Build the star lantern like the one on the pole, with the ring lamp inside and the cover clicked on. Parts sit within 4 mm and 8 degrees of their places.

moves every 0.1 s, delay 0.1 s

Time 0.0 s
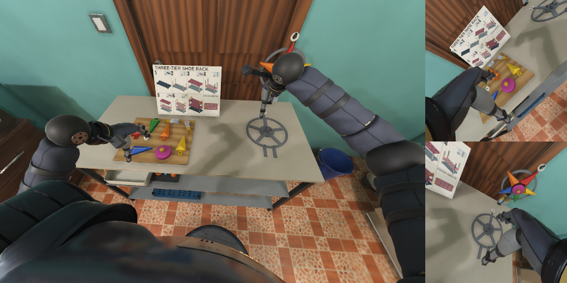C553 R553592364500600500530500595096t515488623i521606624m504606625r487607622l472604602e600566285 L432609326500600500469500405096t515512623i521394624m504394625r487393622l472396602e387604248 E518553

hold
B501500503
B502500509
B504500519
B505500530
R498500501 L499500500 B507500539
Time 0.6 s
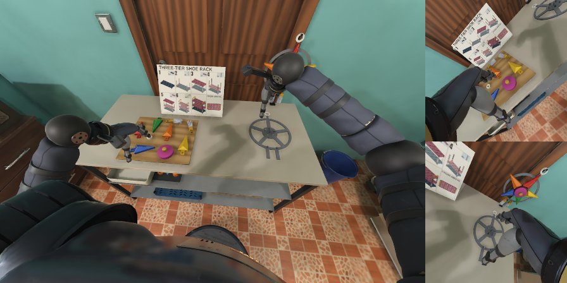C553 R553592364500600500530500595096t515488623i521606624m504606625r487607622l472604602e601566284 L432608326500600500469500405096t515512623i521394624m504394625r487393622l472396602e387604249 E517553

B509500547
L499500500 B511501555
L499501500 B513501563
R499500500 B514501568
L499500500 B515501572
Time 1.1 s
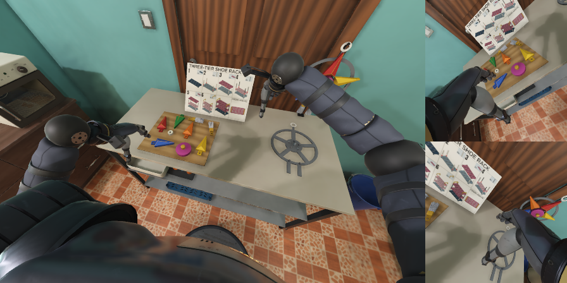C553 R553592364500600500530500595096t515488623i521606624m504606625r487607622l472604602e600566285 L432609325500600500469500405096t515512623i521394624m504394625r487393622l472396602e387604247 E517553

R499500500 B515501577
R499500500 B516501581
B516501583
B517501583
B516501583
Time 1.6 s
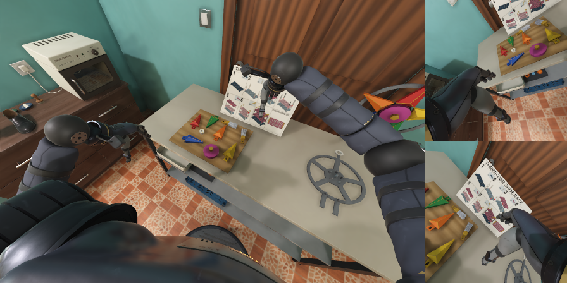C553 R552592364500600500530500595096t515488623i521606624m504606625r487607622l472604602e602566281 L432609326500600500469500405096t515512623i521394624m504394625r487393622l472396602e387604250 E518553

B516501581
B516501579
B515501575
B514501570
B513501563
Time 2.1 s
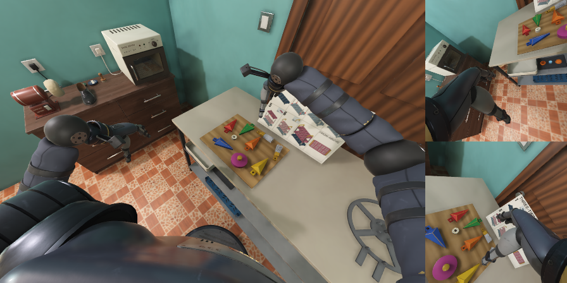C553 R552592364500600500530500595096t515488623i521606624m504606625r487607622l472604602e601566282 L432609325500600500469500405096t515512623i521394624m504394625r487393622l472396602e387604249 E518553

R501499499 B511501556
B509501548
B508501540
B507501531
R501500499 L501500500 B505501522
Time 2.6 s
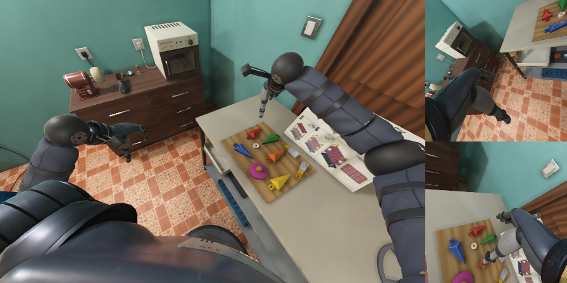C553 R553591364500600500530500595096t515488623i521606624m504606625r487607622l472604602e600566285 L432609326500600500469500405096t515512623i521394624m504394625r487393622l472396602e387604247 E518553

B502500512
R502500499 L502499500
hold
hold
hold
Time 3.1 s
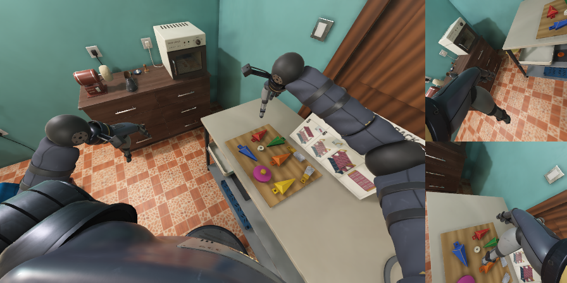C553 R553591364500600500530500595096t515488623i521606624m504606625r487607622l472604602e600566285 L432608326500600500469500405096t515512623i521394624m504394625r487393622l472396602e387604248 E518553

hold
R500502500 L500502500
R500508499e500508500 L500508499e500508500
R500516499e500517500 L500516499e500517501
R500521500e500522500 L500521500e500522501
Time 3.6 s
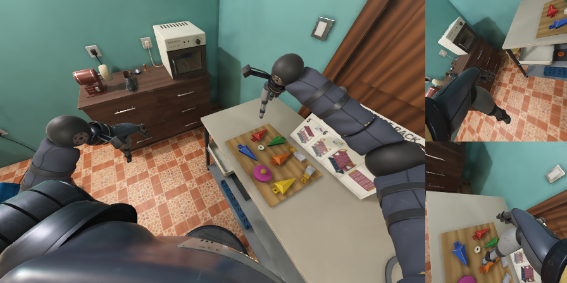C553 R553592364500600500530500595096t515488623i521606624m504606625r487607622l472604602e600565285 L432609326500600500469500405096t515512623i521394624m504394625r487393622l472396602e387603248 E518553

R500520501e500521500 L500520501e499521501
R500515500e500515500 L500515501e499516501
R500506500e500507500
hold
L500500499
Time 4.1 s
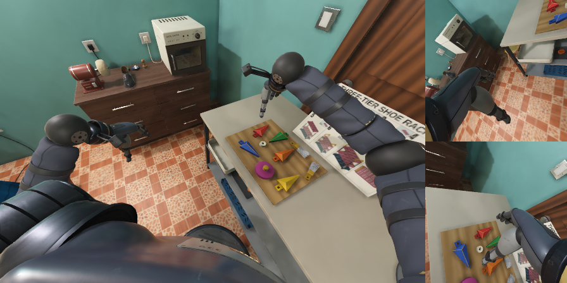C553 R553591364500600500530500595096t515488623i521606624m504606625r487607622l472604602e600566285 L432608326500600500469500405096t515512623i521394624m504394625r487393622l472396602e386604248 E518553

hold
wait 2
Rr500498500
Ri501500500m501500500r500475500l501490505
Ri502500500m502500500r501445484l504460505
Ri502500500r502441459l507438483
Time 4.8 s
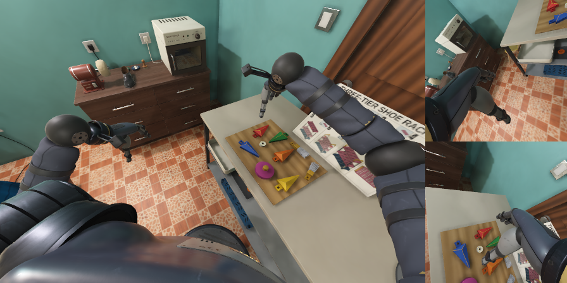C553 R553592364500600500530500595096t515488623i522605624m504606625r487590622l472598606e600566285 L432609326500600500469500405096t515512623i521394624m504394625r487393622l472396602e387604248 E518553

Rr502462446l506448456
Rr501488462l503476456
Rr501499484l500498474
Rl500501494
Rr500500499l501500498 E497500
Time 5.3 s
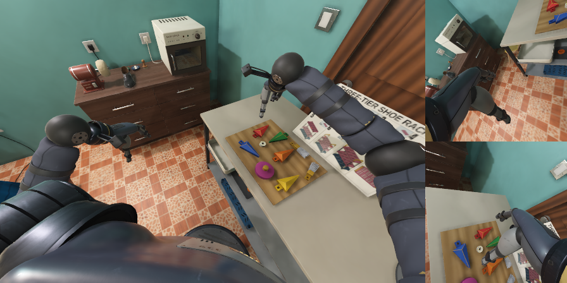C553 R553592364500600500530500595096t515488623i523606624m506606625r490540567l478538563e600566285 L432609326500600500469500405096t515512623i521394624m504394625r487393622l472396602e387604248 E518553

Rr500500499l501500498 E482500
E455500
E421500
E390500
E366499
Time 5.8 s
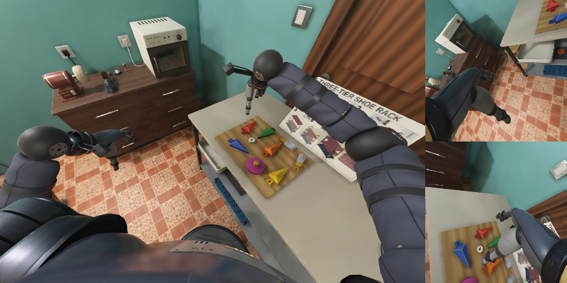C553 R532592371500600500516500599096t515488623i523606624m506606625r490540566l479539560e591566299 L418609314500600500484500401096t515512623i521394624m504394625r487393622l472396602e385604230 E509553

E353499
E353499
E364500
E388500
E420500
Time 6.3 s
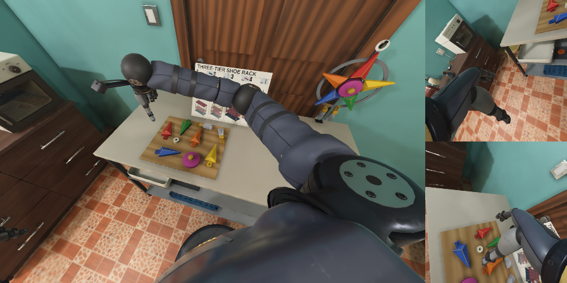C553 R421592350500600500440500580096t515488623i523606624m506606625r490540566l479539560e513566342 L383609228500600500560500420096t515512623i521394624m504394625r487393622l472396602e420604146 E463552

hold
hold
hold
hold
hold
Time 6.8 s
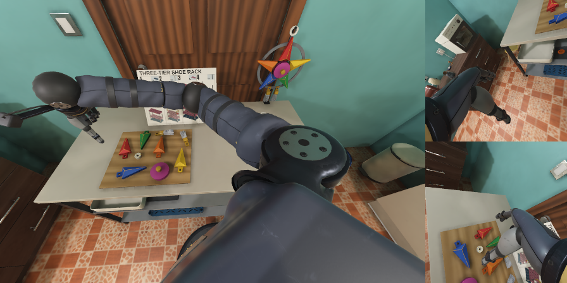C553 R397592330500600500424500565096t515488623i523606624m506606625r490540566l479539560e489566342 L385609203500600500575500434096t515512623i521394624m504394625r487393622l472396602e439604131 E451552

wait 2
R503510503t500506501i500490501m500493500
R505521506t500512501i500485501m500488500
R508533509t500512501i501487500m500488500
R510541512t500513500i501489500m500488500
R512547513t500512500i500488500m500488500
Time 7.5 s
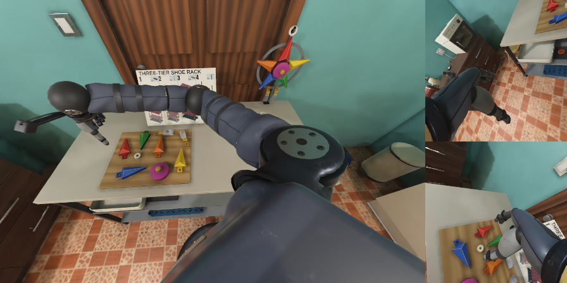C553 R400602333500600500424500565077t515500624i524590625m506594625r490540566l479539560e494572344 L385609203500600500575500434096t515512623i521394624m504394625r487393622l472396602e439604131 E451552

R512551513t500513500i500487500m500488500e520526502
R512552514t500512500i500495500m500488500e520526500
R512551513t500504500i500496500m501495500
R510546512t500503500m501495500
R508541509t500499500i500499500m500499500
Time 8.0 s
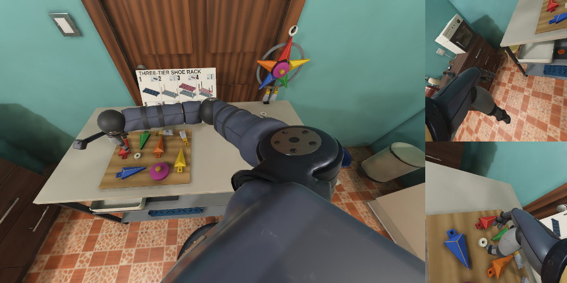C553 R406629339500600500424500565048t515515624i524578625m506578625r490540566l479539560e504584344 L385609203500600500575500434096t515512623i521394624m504394625r487393622l472396602e439604131 E451552

R505531506t501512498i499494499m500493498r500500499l500501498
R503521503t500502500i500499500m500499500r500501500l500500499
R501510501t500512498i500493499m500494499r500500499l500500499
Rt499496501i501502501m500502501r500500501l500500501
Ri500502500
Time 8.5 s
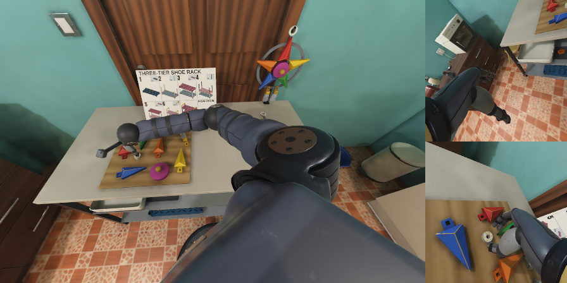C553 R408641342500600500424500565037t515521624i523574625m506574625r490540566l479539559e506588343 L385609203500600500576500434096t515512623i521394624m504394625r487393622l472396602e439604131 E451552

hold
hold
hold
hold
R500507500
R499515500
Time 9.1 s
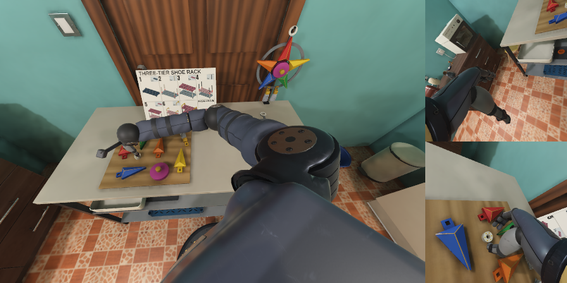C553 R408642342500600500424500565043t515518625i524575625m506576625r490540566l479539560e506588343 L385609203500600500575500434096t515512623i521394624m504394625r487393622l472396602e439604131 E451552

R500519499
R500516500
R500510500
hold
hold
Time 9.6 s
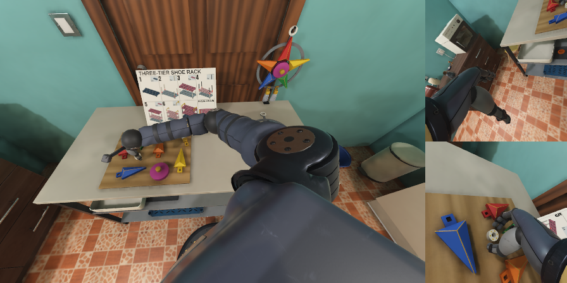C553 R408648342500600500424500565043t515518625i524575625m506576625r490540566l479539560e506591341 L385609203500600500575500434096t515512623i521394624m504394625r487393622l472396602e439604131 E451552

hold
R501502501t500506500i500496500m500495500
R501504501
Rt500506500i500496500m500495500
Rt500505500i500496500m500495500
Rt500505500i500496500m500495500
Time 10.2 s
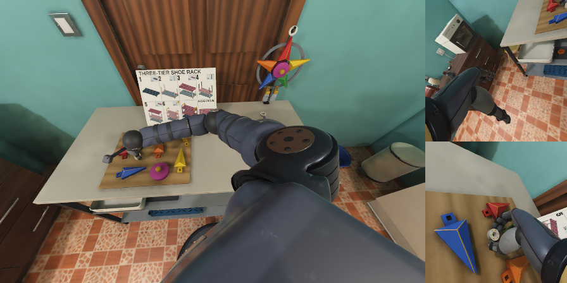C553 R408649342500600500424500565030t515525625i523571625m506570625r490540566l479539560e506591341 L385609203500600500575500434096t515512623i521394624m504394625r487393622l472396602e439604131 E451552

Rt500505500i500496500m500495500
Rt500500499i500496501m500499500
Ri500496500
Ri500495500
Rt500503499i500499499m500498499
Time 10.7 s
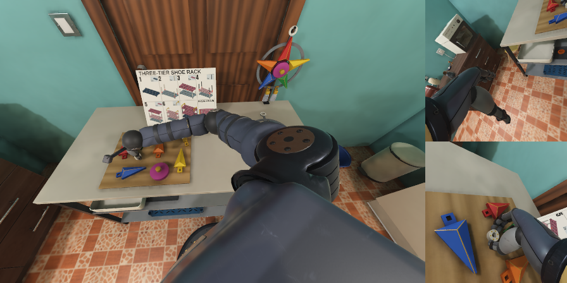C553 R408649342500600500424500565026t515525624i524565626m506567626r490540566l479539560e506591341 L385609203500600500575500434096t515512623i521394624m504394625r487393622l472396602e439604131 E451552

Rt501508499i500498499m500496499r500500498l500500498
Rt501507499r500500497
Rl501500497
Rt500507499i499497500r500500497
Ri499496499m500496498r500500497l501501498
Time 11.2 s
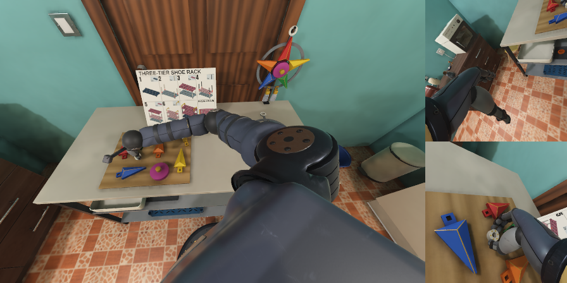C553 R408649342500600500424500565024t515527624i524565625m507566626r490540563l479539557e506591341 L385609203500600500575500434096t515512623i521394624m504394625r487393622l472396602e439604131 E451552

Rr500500497l500500498
Rt500508498r500500497l500500498
Rr500500497l500500498
hold
Rr500501498l500501498
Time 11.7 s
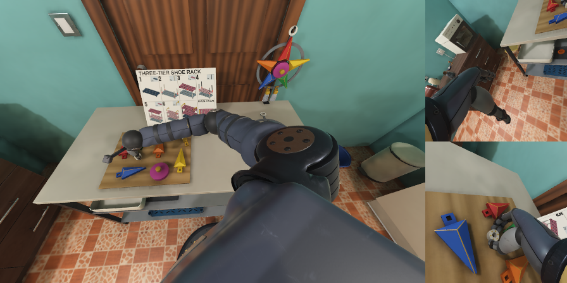C553 R408649342500600500424500565023t515527624i524565625m507566625r490540559l479540553e506591341 L385609203500600500575500434096t515512623i521394624m504394625r487393622l472396602e439604131 E451552

hold
R500498500
R500490500r499501499l500501499
R502480501
R513472503500502500500e512492509
R526471506500504500500r500501499e523492513
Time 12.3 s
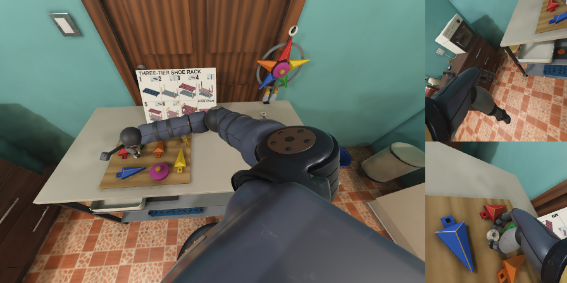C553 R410642342500600500425500566023t515527624i524565625m507566625r490542557l478541552e508589343 L386609203500600500575500434096t515512623i521394624m504394625r487393622l472396602e439604131 E451552

R540479509500505500500m499495499e535493515
R549490512500506500500t500510498r500501499e543495514
R554497513500507500500t501511497i500495499m500494498l500500499
R555500512499508499500m500494498
R554500512499508499500
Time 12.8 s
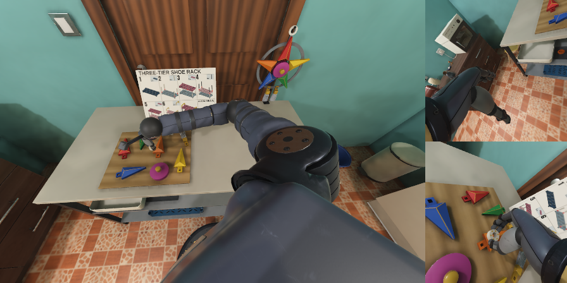C553 R435636348500600500433500575023t515527624i524565625m506566625r490543556l478542551e531585350 L385608203500600500575500434096t515512623i521394624m504394625r487393622l472396602e439604131 E451552

R554500512500507499500t500511498
R554500512500507500500t500509498i499496499m500495498
R554500513500507500500t500510498m500494498
R554500513500508499500t500509498m500495498
R554500512500508499500t500507498i499497499
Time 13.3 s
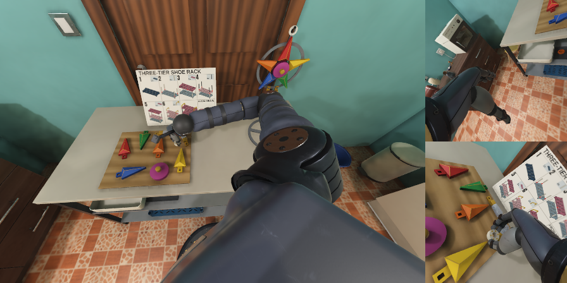C553 R464636355500600500444500583023t515527624i524564625m506566625r490543556l478542551e557577350 L385608203500600500575500434096t515512623i521394624m504394625r487393622l472396602e439604131 E451552

R554500512499507500500
R553500512499507500500
R553500512500507500500m500496499
R554500512500508500500
R554500513500508499500
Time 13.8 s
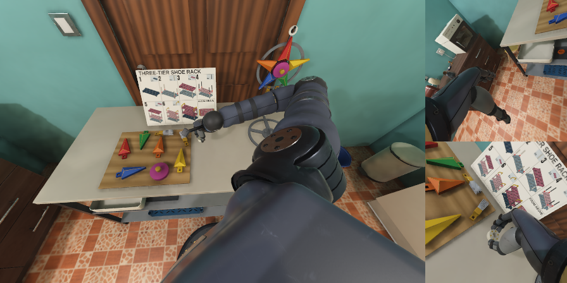C553 R490636360500600500455500589023t515527624i524564625m506566625r490543556l478542551e576564345 L385608203500600500575500434096t515512623i521394624m504394625r487393622l472396602e439604131 E451552

R554500512500507499500
R554500512500507499500
R554500512500508500500
R554500512500508500500
R554500513500507500500
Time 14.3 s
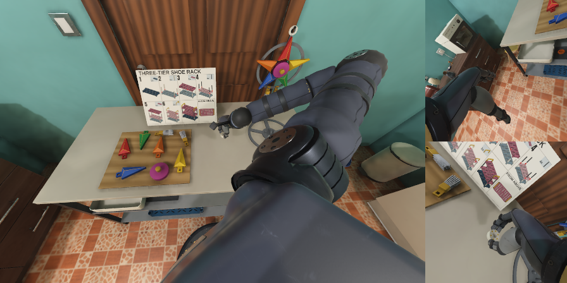C553 R519636367500600500468500595023t515527624i524564625m506566625r490543556l478542551e591543335 L385608203500600500575500434096t515512623i521394624m504394625r487393622l472396602e439604131 E451552

R554500513500507500500
R554500513500508500500e511477479
R554500512500508500500e514484477
R554500512500507500500e514489477
R554500512500507499500e513492478
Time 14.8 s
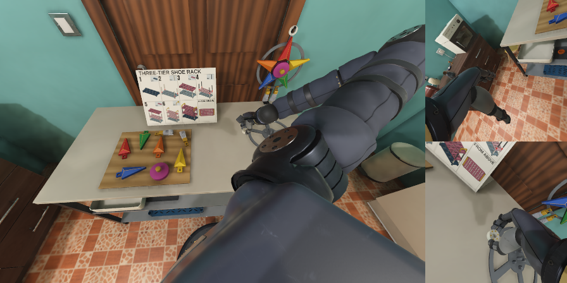C553 R550636374500600500482500598023t515527624i524564625m506566625r490543556l478542551e599528321 L385609203500600500575500434096t515512623i521394624m504394625r487393622l472396602e439604131 E451552

R554500512500508499500e514498477
R553500513500508500500e515503477
R552501512500507500500e513506480
R547506510500506500500e510510486
R539512509500505499500e509515490
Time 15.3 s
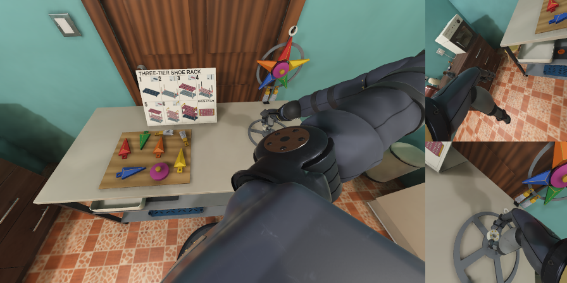C553 R578637380500600500495500600023t515527624i524564625m506566625r490543556l478542551e606529310 L385609203500600500575500434096t515512623i521394624m504394625r487393622l472396602e439604131 E451552

R524515506500504499500t499508498m500495498e508519494
R511515503e507519495
R503510501e503511499
Re501505500
hold
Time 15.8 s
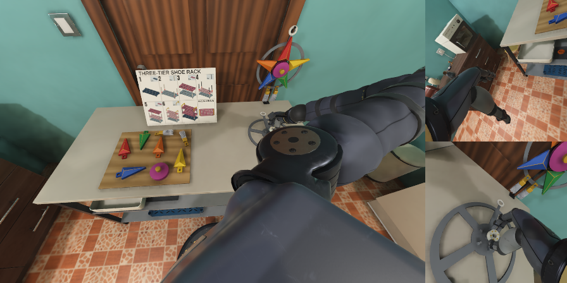C553 R585643382501600500499500600023t514527624i524564625m506566625r490543556l478542551e609536308 L385609203500600500576500434096t515512623i521394624m504394625r487393622l472396602e439604131 E451552

R500499500
hold
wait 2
R500501499
R500503499501500500500
R499505499502500500500
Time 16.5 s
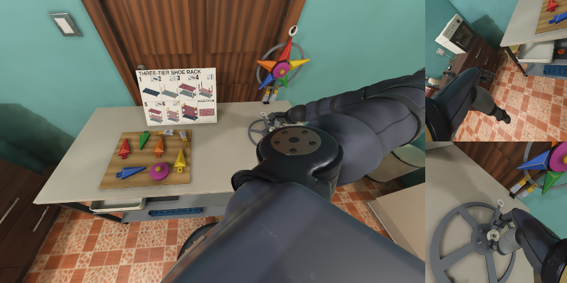C553 R585644382501600500499500600023t514527624i524564625m506566625r490543556l478542551e609537308 L385609203500600500576500434096t515512623i521394624m504394625r487393622l472396602e439604131 E451552

R499505499e505512493
R500505499e504511494
R500505500e503510496
R500505500e502507497
R500506500e502508497
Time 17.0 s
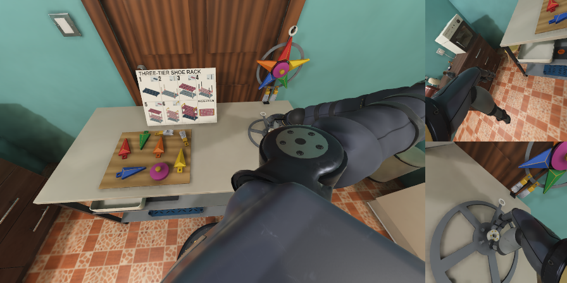C553 R585647381501600502499498600023t514527624i524564625m506566625r490543556l478542551e611543305 L385609203500600500575500434096t515512623i521394624m504394625r487393622l472396602e439604131 E451552

R500506500
R500505500
R500504500
hold
hold
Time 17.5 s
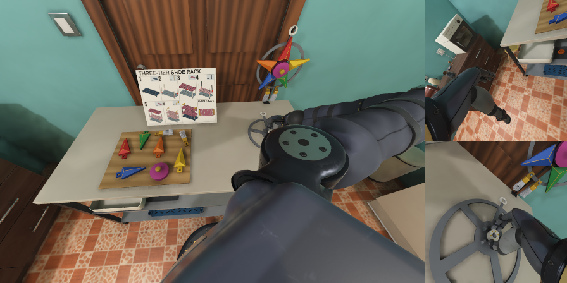C553 R585649381501600502499498600023t514527624i524564625m506566625r490543556l478542551e611545305 L385608203500600500575500434096t515512623i521394624m504394625r487393622l472396602e439604131 E451552

hold
R500501500t500504499i500499500m500498499
Rt499500500i500499500m500499500
R500501499t500499500i500502500m500502500
Rt500498500i500503500m500503500
R500501498t500496500i500504500m500505500
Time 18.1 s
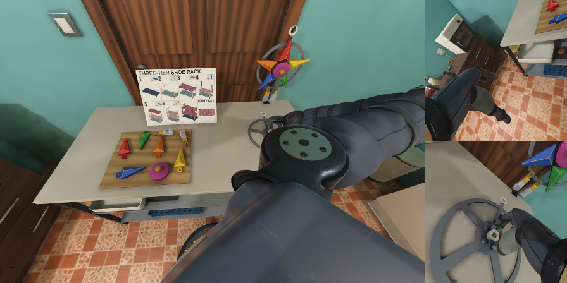C553 R585649381501600502499498600026t514525624i524566625m506567625r490543556l478542551e611546305 L385609203500600500575500434096t515512623i521394624m504394625r487393622l472396602e439604131 E451552

R500500498i500504500
R500500498t500498500m500505501
R500499499m500504501
R499494499
R499487499m500502500
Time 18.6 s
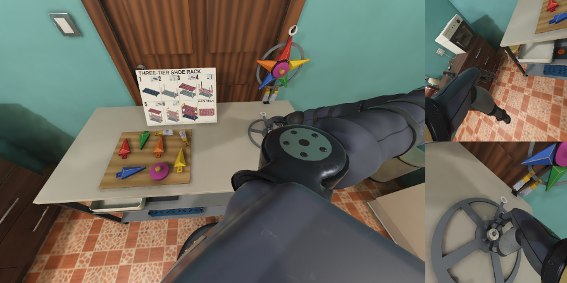C553 R585648380501600502499498600034t514522624i524570625m506572625r490543556l478542551e612545304 L385608203500600500576500434096t515512623i521394624m504394625r487393622l472396602e439604131 E451552

R500482499i500501500m500501500r500499502l500499501
R500480500i500502500r500497503l501497503
R500487500m500499500r500498506l501498505
Rt501499500r500499504
Rr500500503
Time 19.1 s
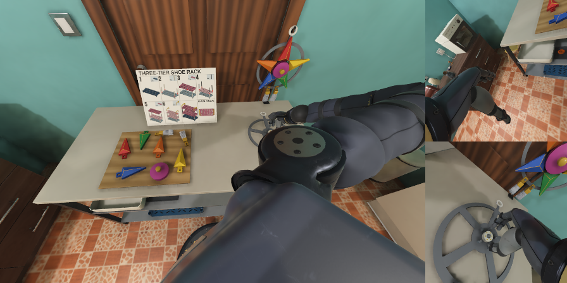C553 R585641380501600502499498600036t514522624i524572625m506573625r490540561l478539555e611539303 L385609203500600500575500434096t515512623i521394624m504394625r487393622l472396602e439604131 E451552

Rr500500502l500500502
R499499500t500495500i500505500m500505500r500500502
R493492499500501500500t500487500i500513500m500513500r500500502
R485486497500504500500t500484500i500517500m500517500r500500502l501500502
R472488495500508500500m500512500r500500502
R459492493500512500500r500500502
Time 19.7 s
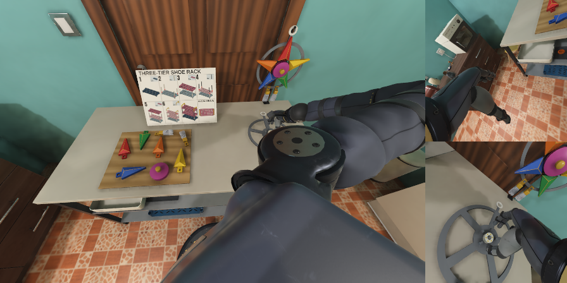C553 R580638379501600502503498600064t515508624i524587625m506587625r490540565l479539558e611538302 L385608203500600500576500434096t515512623i521394624m504394625r487393622l472396602e439604131 E451552

R450497492500514500500l500500501
R446499491500515500500
R445500490500515500500e484522537
R445500490499516500500e476521545
R446500490499516500500
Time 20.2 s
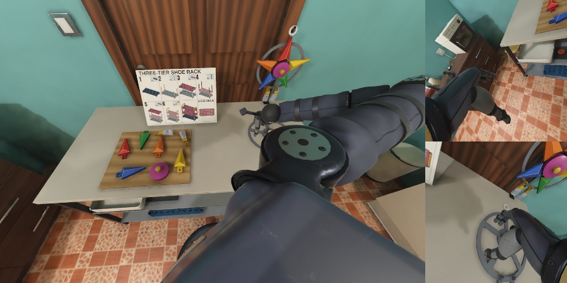C553 R556636375501600502526498596071t515504624i524590625m506590625r490540566l478539559e608547313 L385609203500600500575500434096t515512623i521394624m504394625r487393622l472396602e439604131 E451552

R446501490499516499500
R445501490500515499500
R445500491500515500500
R446500491500516500500
R445500490499516500500
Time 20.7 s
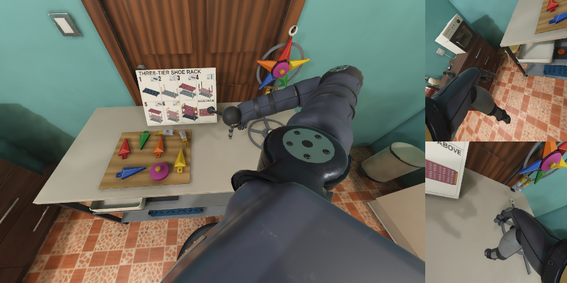C553 R524636369501600501555498583071t515504624i524590625m506590625r490540566l478539559e579554345 L385609203500600500576500434096t515512623i521394624m504394625r487393622l472396602e439604131 E451552

R445500490499516500500
R445500490500516500500e433504525
R445500490500515500500
R445500490500515501500
R445501490500516501500
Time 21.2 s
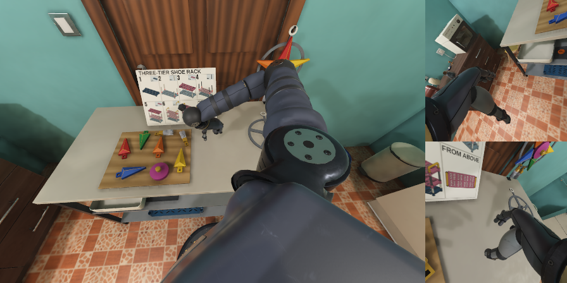C553 R498636365501600501575498566071t515504624i524590625m506590625r490540566l478539559e550556356 L385608203500600500576500434096t515512623i521394624m504394625r487393622l472396602e439604131 E451552

R445500490500516500500
R445500490499515500500e438498496
R445500490500515501500e435492491
R445500491501515501500e437490486
R446500490500515501500e439497481
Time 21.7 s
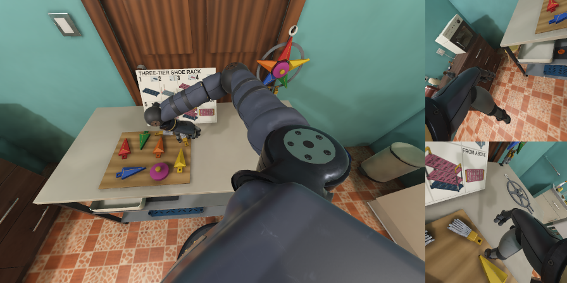C553 R465637359501600500592499539071t515504624i524590625m506590625r490540566l478539559e510557354 L385609203500600500576500434096t515512623i521394624m504394625r487393622l472396602e439604131 E451552

R446499491500516501500e445504477
R447501491500515501500e447512472
R452504492500514500500e451515468
R459507493500512501500
R473511496501508501500
